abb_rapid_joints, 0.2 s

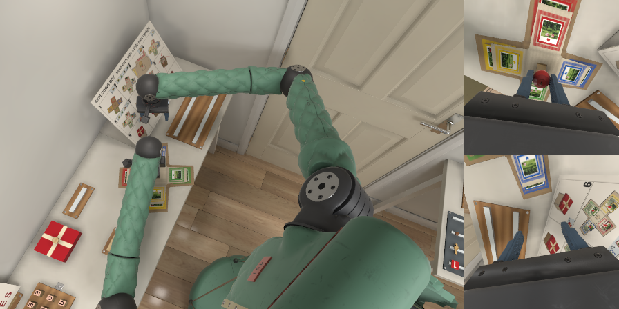R joints 39 57 -52 103 63 -88 -85, 715 -413 923, 0 0 -100, 85 53 0, 76. L joints 38 1 -66 91 36 -104 103, 609 -243 862, 0 0 -100, 53 -85 0, 32. Torso joints 849. Base. Camera 270 60 2076, 9 -39 -92, -87 -48 12
T_ROB_R: MoveAbsJ [39.1,57.3,-51.8,103.1,63.5,-88.4,-84.6], vmax, fine, tool0;
T_ROB_R: g_MoveTo 75.6;
T_ROB_L: MoveAbsJ [38.3,1.0,-66.2,90.6,36.0,-103.8,102.9], vmax, fine, tool0;
T_ROB_L: g_MoveTo 32.5;
Set_torso [848.7];
Set_base [0.0,0.0,0.0];

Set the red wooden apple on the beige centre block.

T_ROB_R: MoveAbsJ [39.1,57.4,-51.7,103.1,63.5,-88.4,-84.6], vmax, fine, tool0;
T_ROB_L: MoveAbsJ [37.8,1.0,-66.4,90.1,35.5,-103.1,102.8], vmax, fine, tool0;
T_ROB_L: g_MoveTo 27.9;
Set_base [0.0,0.1,0.0];
